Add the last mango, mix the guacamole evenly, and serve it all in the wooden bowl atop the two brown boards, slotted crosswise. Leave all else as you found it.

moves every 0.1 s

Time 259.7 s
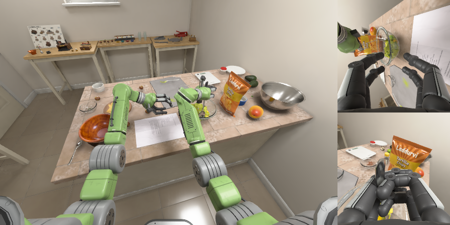C545 R560606405573528562568477431000t520526616i518488579m482485582r482518615e533615295 L495622386583553518448585489042t519529647i518471647m482471647r482529647e446604299 E500545

R498506523508499499500i500494499
R500502528511499500500i500493498m500497504
R501492530510500500500
R500481529i500497505m500496503
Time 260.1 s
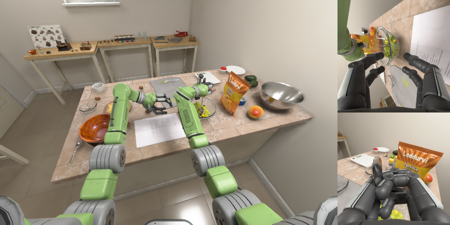C545 R560605417573521565568483429000t520524616i518487579m482488579r482519614e532611301 L495622386583553518448585489042t519529647i518471647m482471647r482529647e446604299 E500545

R500468517m500495502
R500458502502500501500m500495500
R500458494504500501500m500494499
R501463493507500500500i500496503m500494499
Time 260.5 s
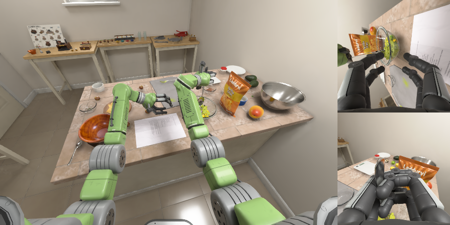C545 R560589418573519566569486429000t520526616i518488579m482485580r482518614e532604306 L495622386583553518448585489042t519529647i518471647m482471647r482529647e446604299 E500545

R502476505509500500500m500496502r500508486
R502488520510500500500
R501504518507500500500
R498517507504500500500
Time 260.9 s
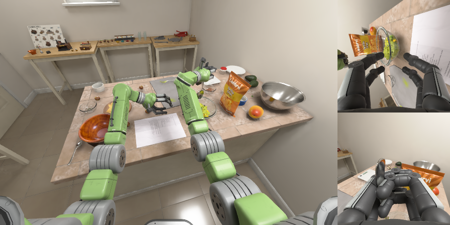C545 R560586424573511567568494427000t520526616i518488579m482485581r482518614e531600309 L495622386583553518448585489042t519529647i518471647m482471647r482529647e446604299 E500545

R496523498503500500500
R496523496503499500500
R497522496
R497523497499500500500
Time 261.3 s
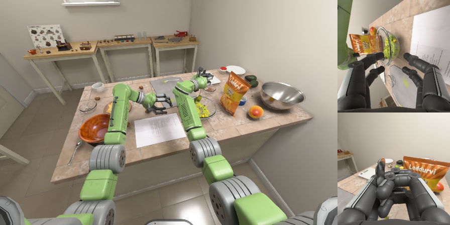C545 R559597424573508568569496427000t520526616i518488579m482485581r482518614e531609308 L495622386583553518448585489042t519529647i518471647m482471647r482529647e446604299 E500545

R498522498497500501500
R500518496496500501500m500498505
R503514492495500501500i500495501m500498506
R505512485494500500500i500494500
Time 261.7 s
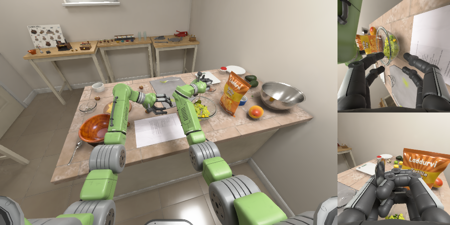C545 R559604422572514568569492428000t521526616i518489579m482485581r482519614e531613307 L495622386583553518448585489042t519529647i518471647m482471647r482529647e446604299 E500545

R505510479492500500500i500494499r500508487
R503508473490502500500i500493498m500497505
R501502470490499500500i500493498
R498491471492491500500
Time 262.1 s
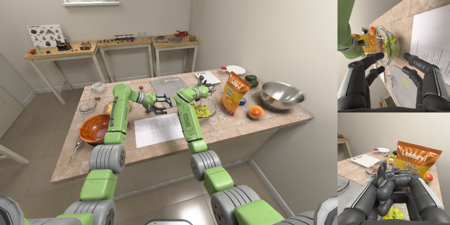C545 R560607411571521567570484431000t520526616i518489578m482484583r482517616e532620299 L495622386583553518448585489042t519529647i518471647m482471647r482529647e446604298 E500545

R497477478495486500500
R496462494498486499500
R494457511500487500500
R489461526502487503500i500496503m500497505
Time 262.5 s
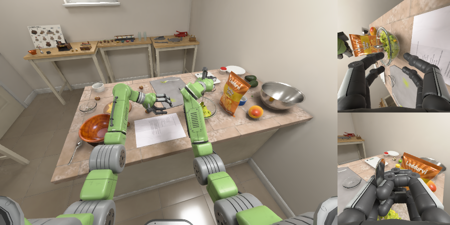C545 R557591412556522580583484446000t520526616i518488579m482485582r482518615e535621297 L495622386583553518448585489042t519529647i518471647m482471647r482529647e446604300 E500545

R483471534505487505500r500509487
R477482535510488507500i500495502
R477502527511489507500i500495501r500508487
R486530511508491505500i500494500
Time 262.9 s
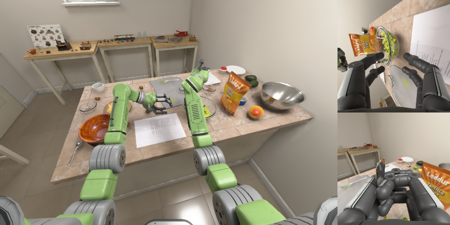C545 R547588425540515590592498460000t521526616i518488579m482485582r482518615e535615302 L495622386583553518448585489042t519529647i518471647m482471647r482529647e446604299 E500545

R496545499504494502500i500494499
R500540496501497499500
R501526498499499498500i500496503m500497504
R501517499497500498500
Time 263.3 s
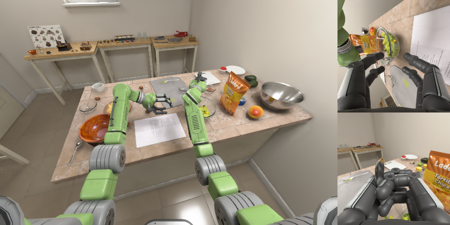C545 R547602425537515592593497463000t520526616i518488579m482485582r482518615e537623298 L495622386583553518448585489042t519529647i518471647m482471647r482529647e446604299 E500545

R504513496497500497500i500496502m500497504
R510512490496501496500m500496503
R516511484495501495500i500495501
R521507479493502493500i500494500m500497504
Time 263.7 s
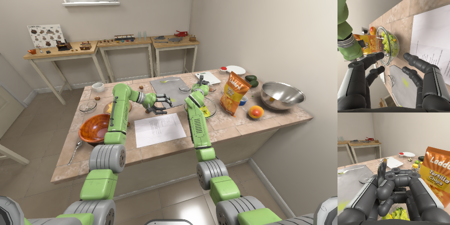C545 R552606420538519590592489463000t520526616i518489579m482484582r482517615e539625294 L495622386583553518448585489042t519529647i518471647m482471647r482529647e446604299 E500545

R522501477493499493500
R519490479495491495500
R512478484497484497500i500496502m500498505
R500464494499483498500i500495501
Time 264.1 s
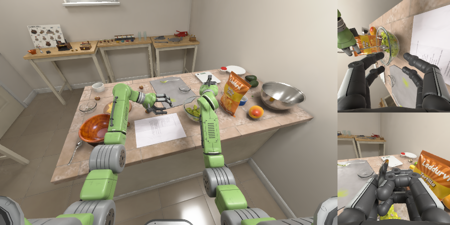C545 R557600413526521594596483477000t521527616i518489578m482484583r482516615e544628288 L495622386583553518448585489042t519529647i518471647m482471647r482529647e446604299 E500545

R487458504499485500500i500494500m500498505
R474461512499485503500i500494498
R463471514500485507500i500493498
R457484510502486511500
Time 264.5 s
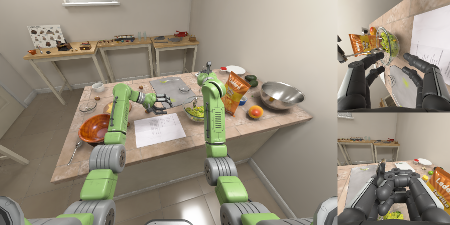C545 R544587418504521598600490498000t520526616i518489578m482484583r482517615e545621295 L495622386583553518448585489042t519529647i518471647m482471647r482529647e446604299 E500545

R462501505502488512500
R479528500502490509500
R495543498501493505500
R501538499501497500500
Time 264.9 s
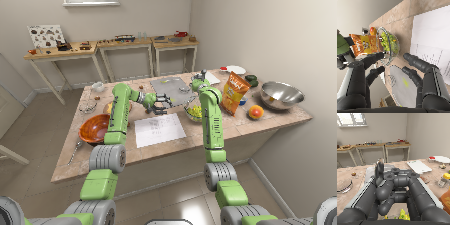C545 R537598419491519598600501509000t520525616i518488578m482485583r482518615e545625292 L495622386583553518448585489042t519529647i518471647m482471647r482529647e446604299 E500545

R501526500500499498500i500497504m500497504
R501518500500500497500m500496503
R505512499500500496500m500496502
R513510497500500494500m500495501
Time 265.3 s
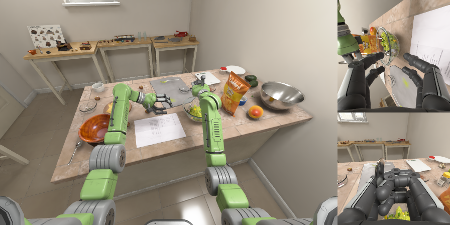C545 R539605419491520598599494510000t521526616i518488578m482485583r482518615e546628289 L495622386583553518448585489042t519529647i518471647m482471647r482529647e446604299 E500545

R521510496499501493500i500496503m500495500
R528507497499502490500i500496502m500496503
R530500498500499490500
R529489499500493493500
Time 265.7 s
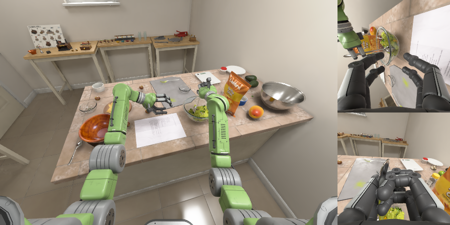C545 R550607419493521598598483511000t521527616i518490578m482483583r482515616e549628288 L495622386583553518448585489042t519529647i518471647m482471647r482529647e446604299 E500545

R521476499500489496500
R505462497500489498500i500495501m500498505
R488456495499489499500i500494499
R473460491497489502500i500493498
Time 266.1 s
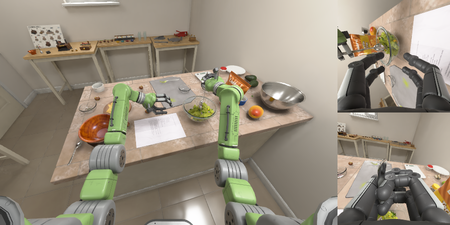C545 R549592417478521595595483526000t520526616i518489578m482484583r482517615e554622293 L495622386583553518448585489042t519529647i518471647m482471647r482529647e445604299 E500545

R465471486495490505500r500509487
R465489481493491508500i500493498
R472500481493493508500
R486502488496496505500
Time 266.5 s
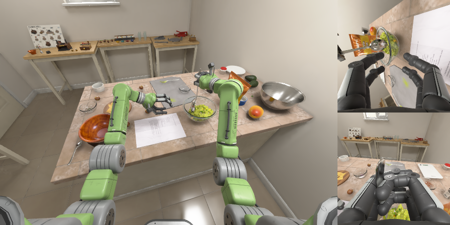C545 R536588411465526590593496537000t521526616i518488578m482484583r482517615e552619294 L495622386583553518448585489042t519529647i518471647m482471647r482529647e446604299 E500545

hold
R500500499
hold
hold
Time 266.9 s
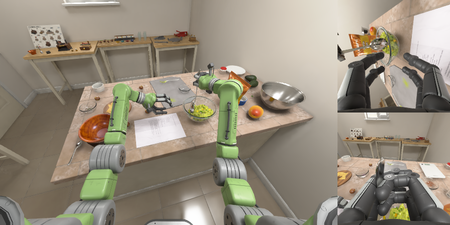C545 R535588410464526590592497538000t520526616i518488578m482484583r482517615e552620294 L495622386583553518448585489042t519529647i518471647m482471647r482529647e446604299 E500545

hold
hold
R499499499
hold
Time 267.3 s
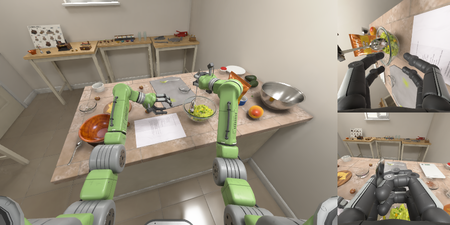C545 R535588410464526590592497538000t520525616i518488578m482484583r482517615e552619294 L495622386583553518448585489042t519529647i518471647m482471647r482529647e446604299 E500545

hold
hold
hold
hold
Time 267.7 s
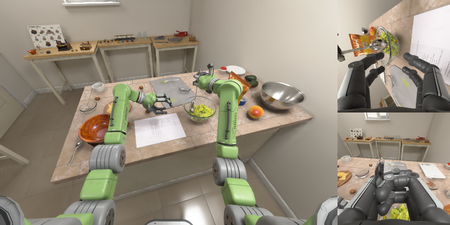C545 R535588410464526590592497538000t520526616i518488578m482484583r482517615e552619294 L495622386583553518448585489042t519529647i518471647m482471647r482529647e446604299 E500545

hold
hold
hold
hold
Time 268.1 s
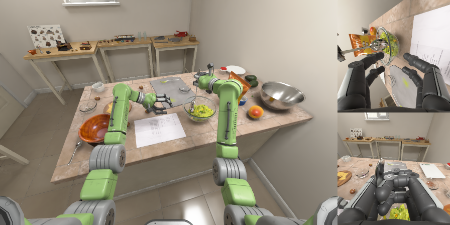C545 R535588410464526590592497538000t520526616i518488578m482484583r482517615e552619294 L495622386583553518448585489042t519529647i518471647m482471647r482529647e446604299 E500545

hold
hold
hold
hold
